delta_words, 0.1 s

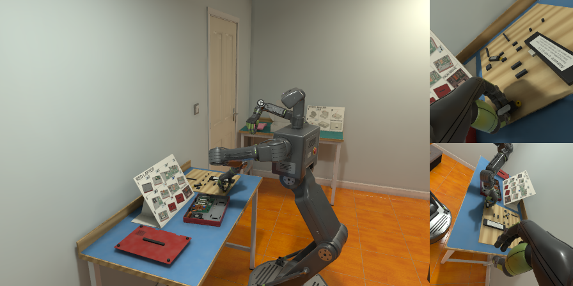R 286 561 2151, 0 100 0, -68 0 -73, 14, tips 15 32 124, 24 62 126, 7 62 125, -10 40 66, -22 39 60. L 64 846 1793, 0 100 0, 96 0 -29, 13, tips 15 -33 124, 24 -61 126, 6 -61 125, -9 -41 58, -21 -40 53. Base. Camera 877, 0 29 96, 100 0 0

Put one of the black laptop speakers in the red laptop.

R right 0 open 1t500501500i500499500m500500501r500500499l500500499 L up 17 close 13t501487496i499508498m500507497r500499499l500499499 B500500500
